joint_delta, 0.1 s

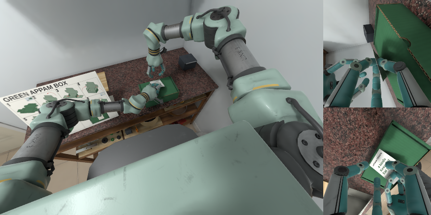R joints 97 22 -116 70 -101 80 22, 622 -173 985, 7 0 -100, -100 1 -7, 46, tips 0 -31 147, 27 15 147, -27 15 147. L joints 67 11 -108 93 -7 -44 130, 546 -168 941, 61 -72 -34, -49 1 -87, 0, tips 0 8 147, 6 -3 146, -5 -6 146. Torso joints 459. Base. Head -20 59. Camera 91 -24 1479, 47 -17 -86, -34 -94 0

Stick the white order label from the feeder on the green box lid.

R481493500482498487498501t500500500i500500500m500500500 L499498501503507490500500t500494497i493504496m506506496 B500500500
